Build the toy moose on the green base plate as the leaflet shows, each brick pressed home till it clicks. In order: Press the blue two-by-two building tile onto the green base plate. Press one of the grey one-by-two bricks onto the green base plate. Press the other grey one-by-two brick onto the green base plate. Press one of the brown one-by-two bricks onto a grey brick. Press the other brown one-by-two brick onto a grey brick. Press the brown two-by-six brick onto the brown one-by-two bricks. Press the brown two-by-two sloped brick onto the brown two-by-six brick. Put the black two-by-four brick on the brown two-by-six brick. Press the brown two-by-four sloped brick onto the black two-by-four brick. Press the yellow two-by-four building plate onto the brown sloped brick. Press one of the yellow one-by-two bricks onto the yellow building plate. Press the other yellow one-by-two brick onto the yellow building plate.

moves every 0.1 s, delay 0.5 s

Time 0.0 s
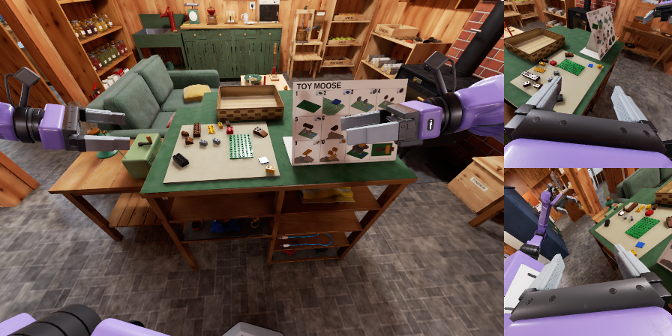C544 R550552330408533519530530591094e631559246 L429561344579540547548507413094e372585249

hold
R500498500 L500498500
R500493500e500494500 L500493500e500494500
R500486500e500486500 L500486500e500486500
R500479500e500478500 L500479500e500478499
R500473499e500474500 L500473499e500474500
R500467499e499471501 L500467499e500472503
R500468500e499472501 L500468500e500472503
R500471500e499473500 L500471500e500473502
R500477500e500477500 L500477500e500476500
R500477500e500477500 L500477500e500477500
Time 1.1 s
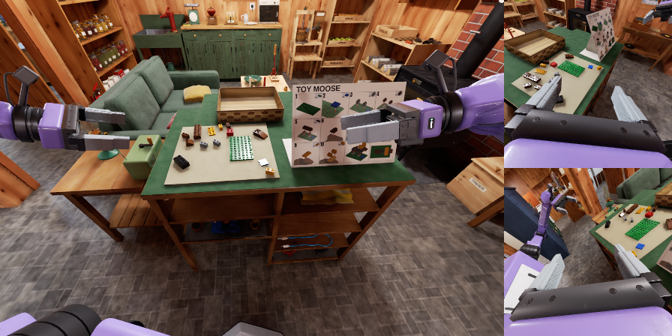C544 R550551330408533519530530591094e631558246 L429561344579540547548507413094e372585249

R500478500e500477500 L500478500e500477499
R500477500e500477500 L501478500e500477499
R500477500e500477500 L501477500e500477500
R500478500e500477500 L500477500e500477500
R500477500e500477500 L500477500e500477500
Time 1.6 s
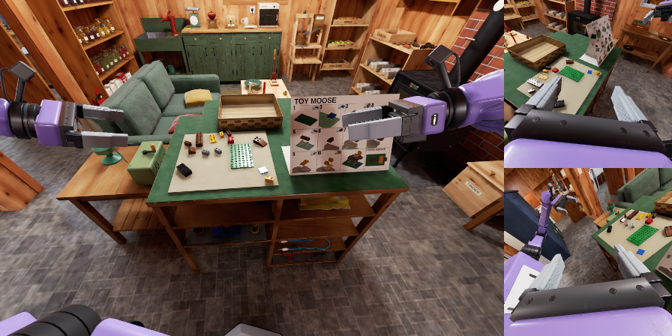C544 R550549330408533519530530591094e630557246 L429559344579540547548507413094e372584250

R500478500e500477500 L500477500e500478500
R500477500e500477500 L500477500e500477500
R500477500e500477500 L500477500e500477500
R500477500e500477500 L500478500e500477499
R500480500e501478499 L500480499e500478498
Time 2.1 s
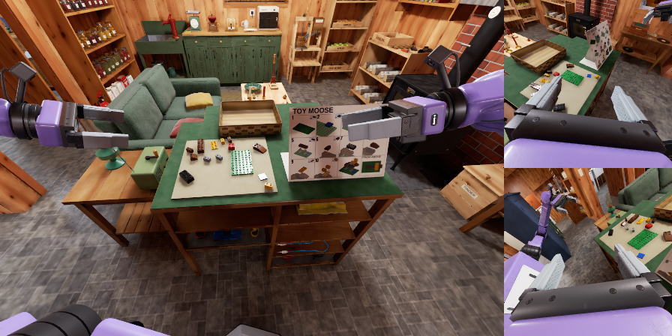C544 R550550330408533519530530591094e630558246 L429559344579540547548507413094e372584250

R500485500e501481499 L500484499e500480497
R500492499e501488499
hold
hold
hold
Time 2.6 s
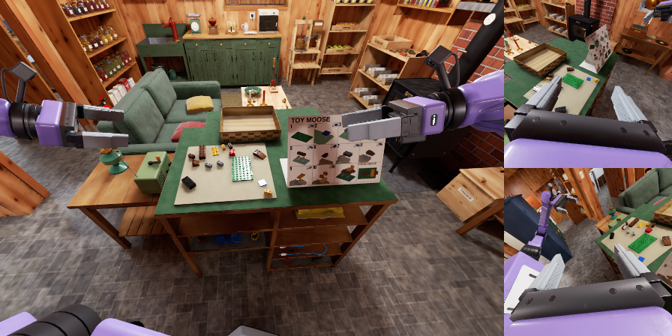C544 R550550331408533519530530591094e630558246 L429559344579540547548507413094e372584250

B501500499
B508500493
B521500482
B537499469
R504503507 L504502508 B550498458
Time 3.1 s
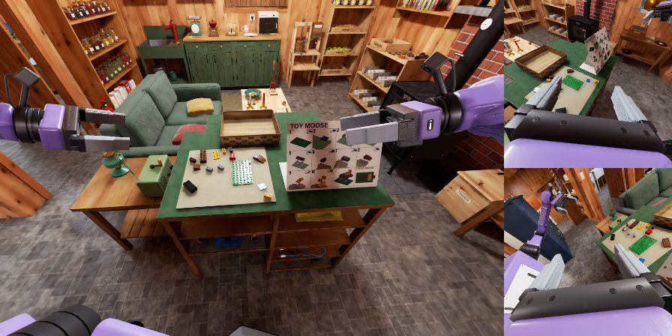C544 R549552330408533519530530591094e631558246 L429561344579540547548507413094e372585249

B558497451
B561497449
B560497451
B554498456
B544499464
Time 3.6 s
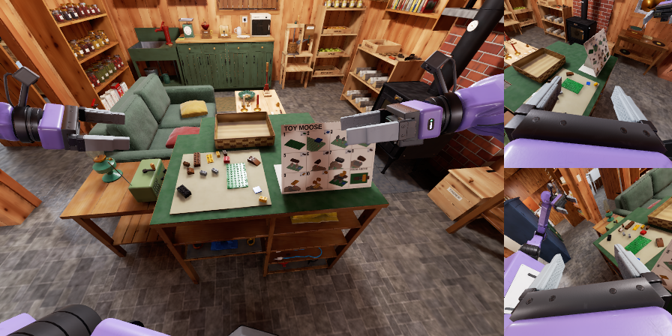C544 R550551331408533520530529591094e632559248 L429560344579539548549508413094e373585251

B531499475
B516500487
R498497495 L497498494
hold
hold
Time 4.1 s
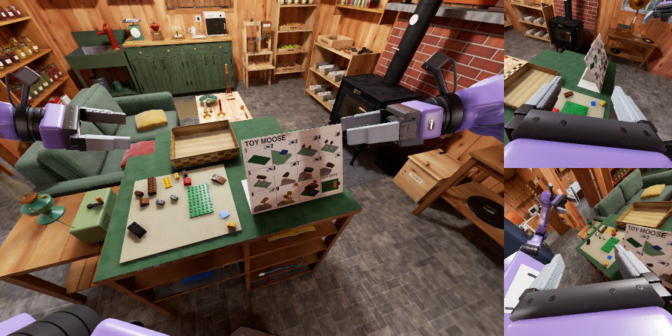C544 R550552330408533519530530591094e631558245 L430561344579540547548507413094e372584248

hold
hold
hold
R500500500
hold
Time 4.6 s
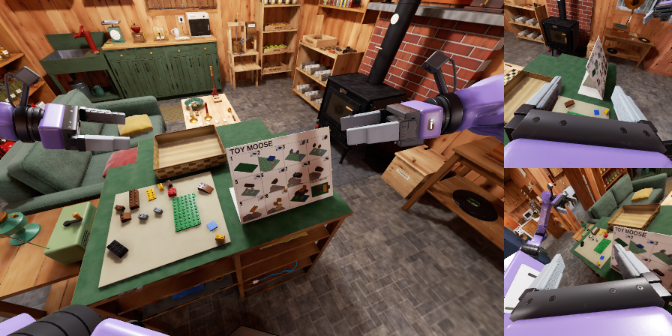C544 R550552330408533519530530591094e631558246 L429561344579540547548507413094e372584249

hold
hold
hold
L501500501
L502503499497499500497
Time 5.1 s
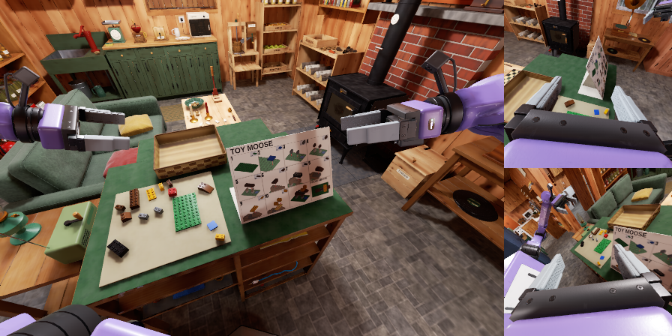C544 R550552330408533519530530591094e630558245 L429561343579540547548507413094e372584248

L506513498491496501500
L512526498482493502495
L519539499473488503500
L524547498467484504494
L526552497465480505500
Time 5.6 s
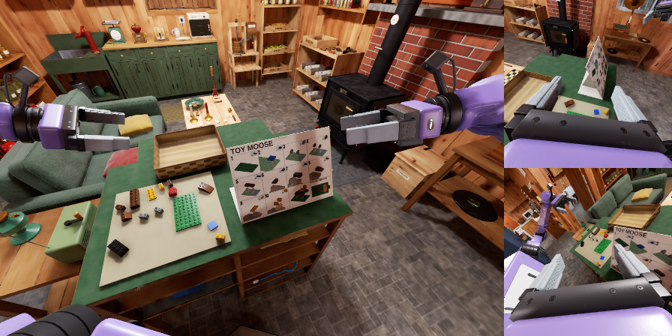C544 R550552330408533519530530591094e631558245 L429561344579540547548507413094e372584248

L526554496465478506495
L526555496466476507500
L526554497467474507495
L525554497469472508500
L525553496470470509494
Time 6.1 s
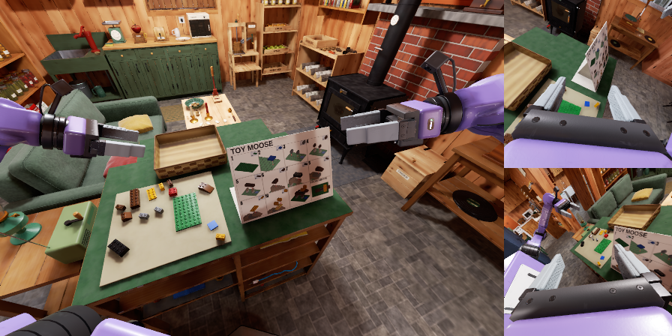C544 R550552330408533519530530591094e631558246 L435572343572554543559485421080e372583250

L525553496472469511500
L525552496474468512495
L524552496476467513500
L524552496478466514494
L524551496481466515500e529492553
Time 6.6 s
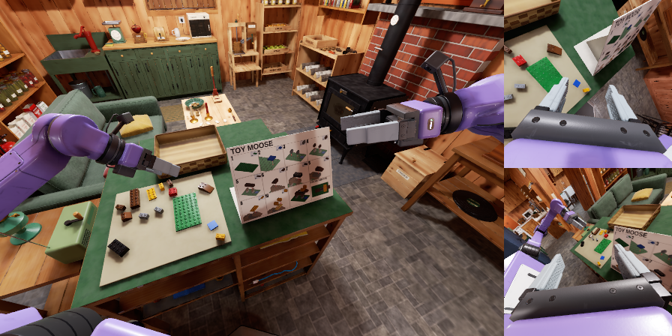C544 R550552330408533519530530591094e631558246 L446596342552580531584461461070e373577259

L522548496484467515496
L519543496488472514500
L515536497491478511500
L511530498494484508500
L506523498497489505500
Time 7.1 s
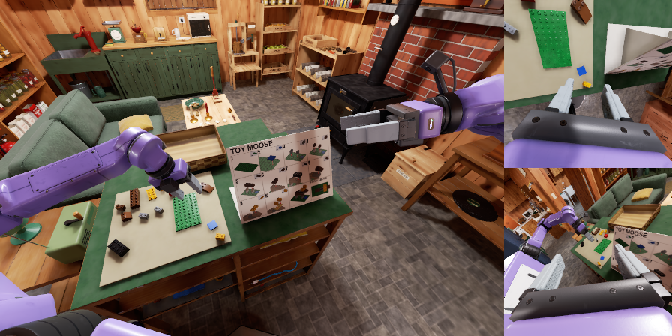C544 R550552330408533519530530591094e631558246 L457619340525596514594473519053e379570278

L503514499
L501506499500498501500
hold
hold
hold
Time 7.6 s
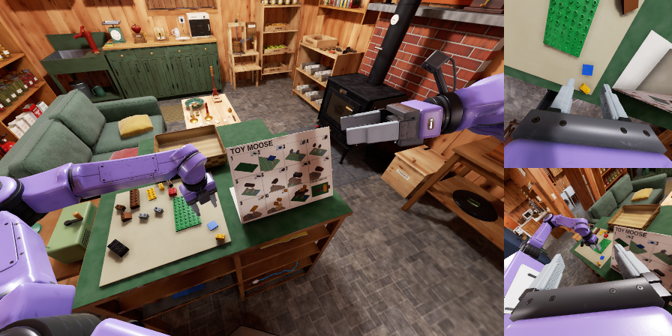C544 R550552330408533519530530591094e630558245 L465637339502600501582497557049e392570296

L500510500
L500521500
L500533500
L501538501
L501539501
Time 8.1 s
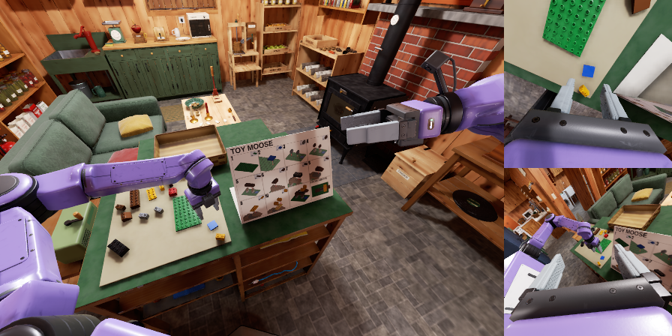C544 R550552330408533519530530591094e631558246 L465641339500600500579500561049e394570298

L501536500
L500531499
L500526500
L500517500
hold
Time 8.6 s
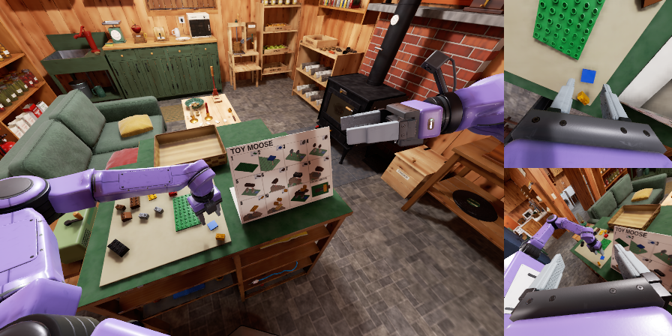C544 R550552330408533519530530591094e631558246 L466652339500600500579500561049e395573299

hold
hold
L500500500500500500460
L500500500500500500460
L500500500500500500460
